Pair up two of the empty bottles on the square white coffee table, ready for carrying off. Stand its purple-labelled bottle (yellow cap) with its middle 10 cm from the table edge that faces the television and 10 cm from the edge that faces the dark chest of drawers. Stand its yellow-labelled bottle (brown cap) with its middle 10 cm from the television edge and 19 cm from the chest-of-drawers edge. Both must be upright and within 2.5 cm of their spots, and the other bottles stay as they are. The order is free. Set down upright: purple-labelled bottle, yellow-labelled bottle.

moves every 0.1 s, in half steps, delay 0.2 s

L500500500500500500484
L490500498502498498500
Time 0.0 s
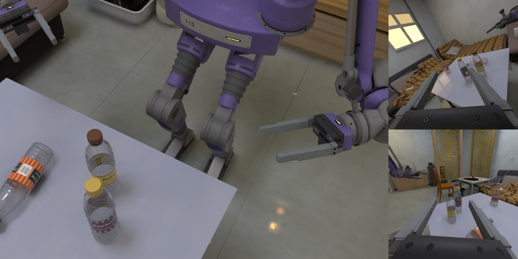C552 R420649416557507418418513444080e439568483 L544645353403507479482535592080e582564417

L476502497504498496500
L458502495508494490500
L444502491512490486500
L432504490514488482500
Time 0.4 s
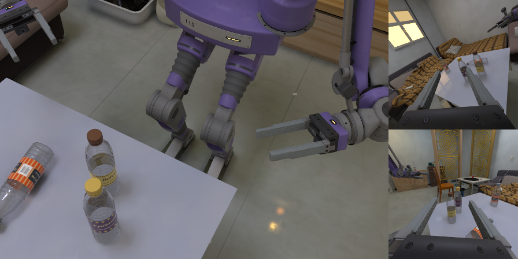C552 R420649416557507418418513444080e439568483 L541645353403510478482533593064e580563418

L426506488517486478500
L428508488519486476500
L432508490519484476500
L436508490519484476500
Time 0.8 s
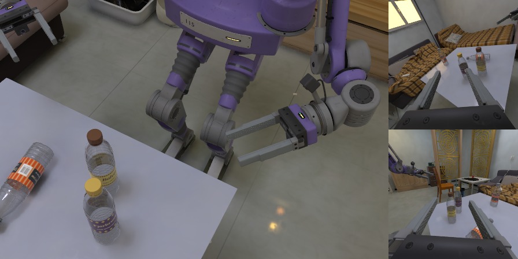C552 R420649416557507418418513444080e439568483 L525646350408527471478525594064e572555426

L438508491519484476500
L440508491519484476500
L442508491517486476500
L442510491517486476500
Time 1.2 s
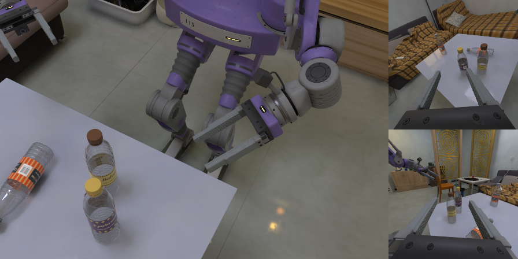C552 R420649416557507418418513444080e439568483 L511648348419549467471516594064e565549437

L442510493519484476500
L442510493519484476500
L442508493517484476500
L440510493517484478500
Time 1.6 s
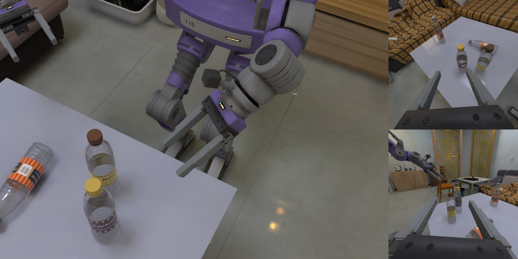C552 R420649416557507418418513444080e439568483 L498650346434567467462508592064e561546443

L440512493519484478500
L436514492519486476500
L432514494519486476500
L432514494517486478500
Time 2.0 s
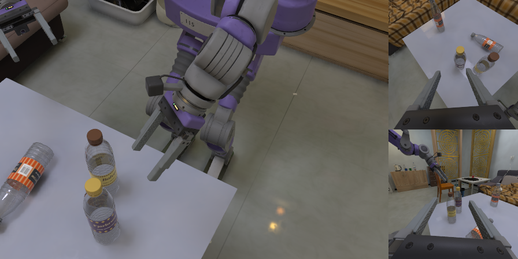C552 R420649416557507418418513444080e439568483 L485653345451582471453503588064e556548442

L434516494516486480500
L444514493512490486500
L460510497508494490500
L476506499504496494500
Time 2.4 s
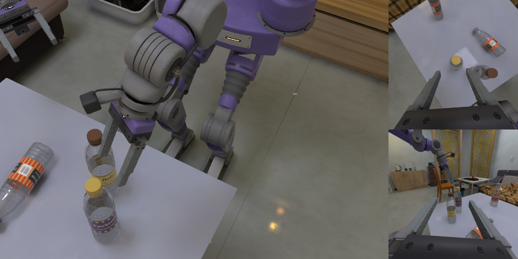C552 R420649416557507418418513444080e439568483 L470656343468592478445501583064e546555434

hold
hold
hold
hold
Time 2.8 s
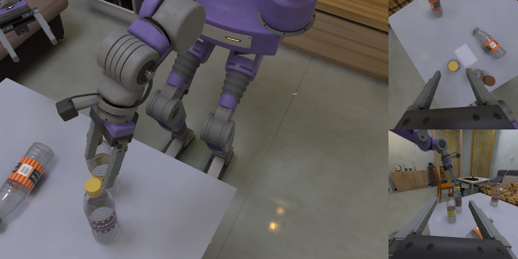C552 R420649416557507418418513444080e439568483 L465657343472594480443501582064e541560431

L498510498
L494520496
L490530494502500502500
L488538492
L488542490
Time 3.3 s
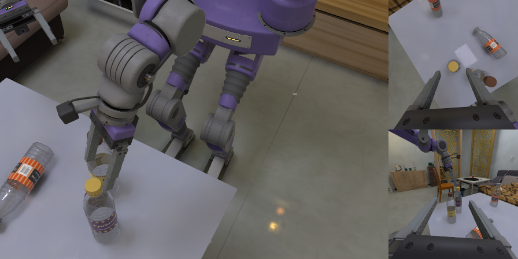C552 R420649416557507418418513444080e439568483 L465659342472594480443501582064e541560430

L488540492
L490532494
L492524496
L496514498
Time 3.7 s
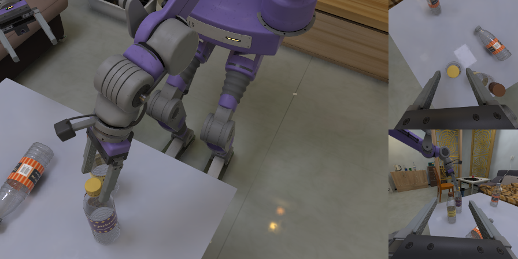C552 R420649416557507418418513444080e439568483 L462668341471594481443499582064e537565427

hold
hold
hold
L500500500500500500465
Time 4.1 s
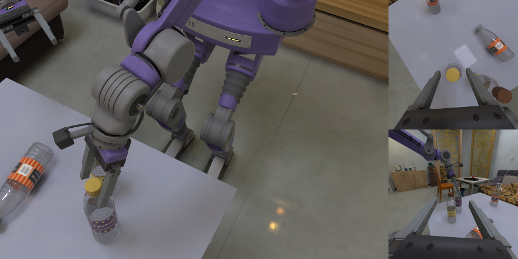C552 R420649416557507418418513444080e439568483 L461671340471594481443499582064e536568425

hold
hold
hold
hold
L500498500500500500497
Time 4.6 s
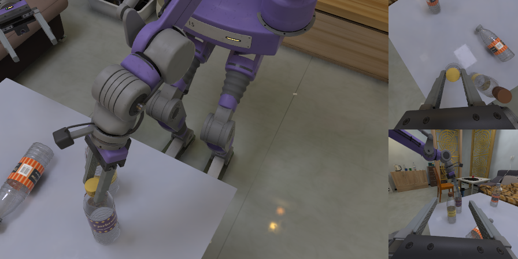C552 R420649416557507418418513444080e439568483 L461671340471594481443499582031e536568425

hold
L500500500
L500492500
L504478500
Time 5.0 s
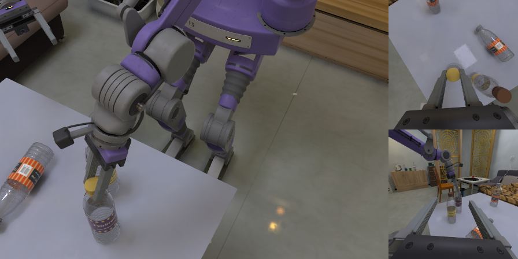C552 R420649416557507418418513444080e439568483 L461671340471594481443499582031e536567425

L516466508
L536460517500498500500
L561464527500494500500
L583478536500490500500
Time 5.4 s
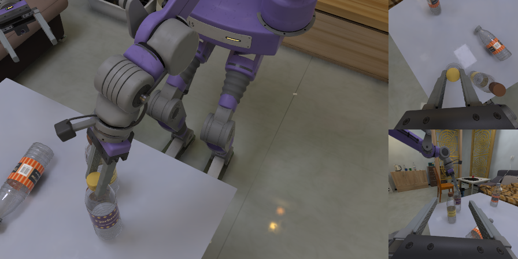C552 R420649416557507418418513444080e439568483 L464666341472594481443499582031e538565427

L593490542500488500500
L597496544500488500500
L597500542500488500500
L597502542502490500500
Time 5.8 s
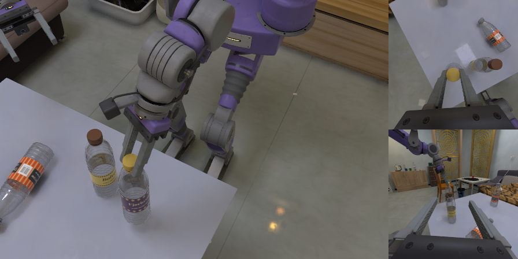C552 R420649416557507418418513444080e439568483 L482661349473594478437499577031e548554436

L589506540502492498500
L577512534500492498500
L559520525500494498500
L534524515
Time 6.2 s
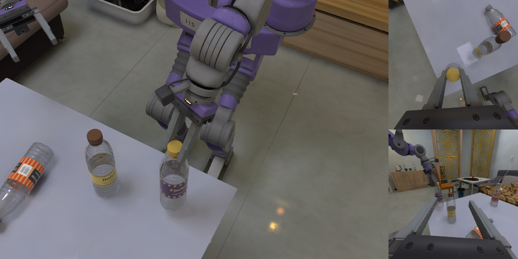C552 R420649416557507418418513444080e439568483 L502662358474594477431499572031e557546446

L514520508
L504510502
hold
hold
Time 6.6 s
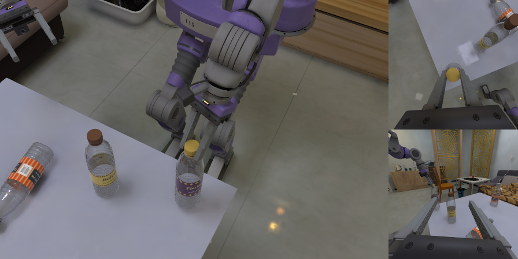C552 R420649416557507418418513444080e439568483 L509666362475594476430500571031e559545447

L500508500
L500514500
L498518500
L498518502
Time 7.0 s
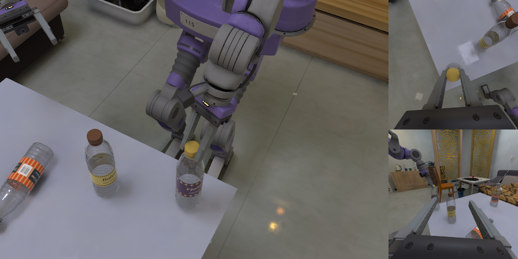C552 R420649416557507418418513444080e439568483 L509668361475594476430500571031e558545447

L500514500
L500510500
hold
hold
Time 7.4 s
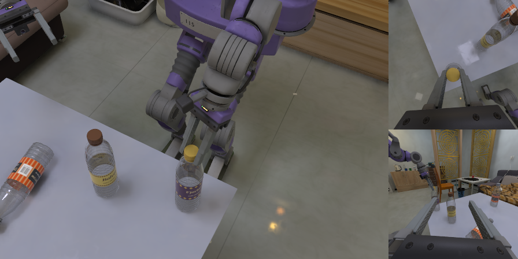C552 R420649416557507418418513444080e439568483 L509671362475594476430500571031e557547444

L500502500500500500533
hold
hold
hold
hold
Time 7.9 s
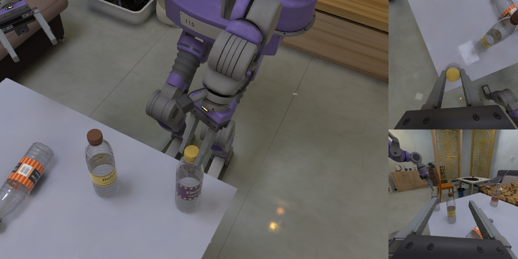C552 R420649416557507418418513444080e439568483 L509671362475594476430500571041e557547444

hold
hold
L500490502
L502476504
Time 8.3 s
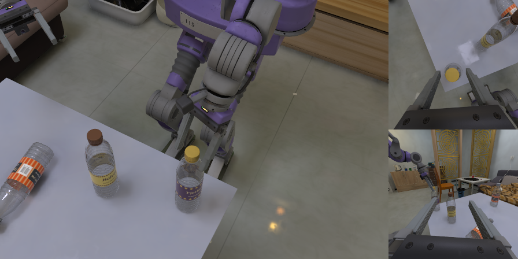C552 R420649416557507418418513444080e439568483 L509671362475594476430500571064e557547444

L498456508
L488436514500504500500
L462436519502510500500
L430452520502514498500
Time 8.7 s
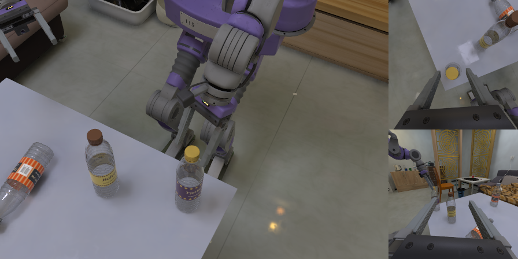C552 R420649416557507418418513444080e439568483 L509666362476594476430500571064e559545448

L408472518502518498500
L398490518502520498500
L394500518502520498500
L394504516502520498500
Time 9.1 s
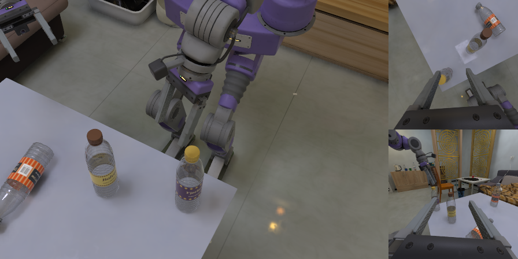C552 R420649416557507418418513444080e439568483 L495655367475595480437500578064e559543452

L402506516502518498500
L412508516500516498500
L430506512500512500500
L450504507
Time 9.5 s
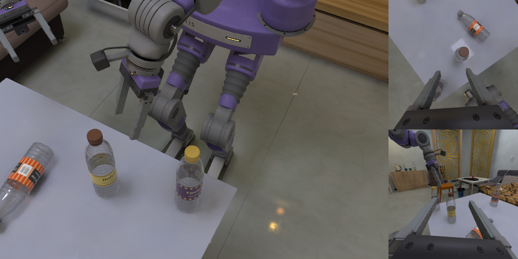C552 R420649416557507418418513444080e439568483 L473656370474595485449500586064e551548446

L472502505500504500500
L490500502500502500500
L498500500
hold
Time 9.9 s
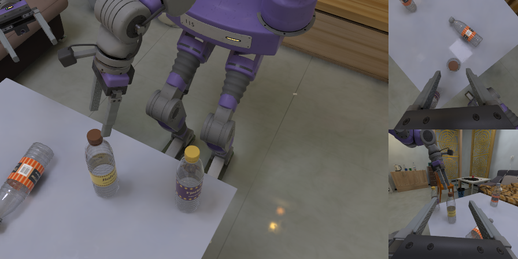C552 R420649416557507418418513444080e439568483 L461657372474596487455500589064e545551443

hold
L500506500
L498516498
L494526496
L490536494
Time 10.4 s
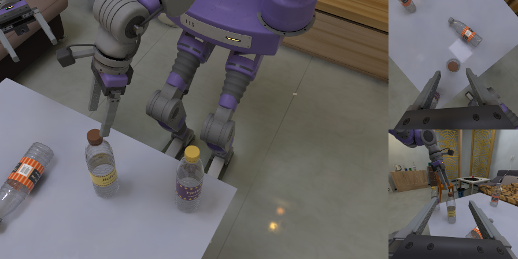C552 R420649416557507418418513444080e439568483 L461657372474596487455500589064e545551443

L488542492
L488542494
L490536496
L494528496
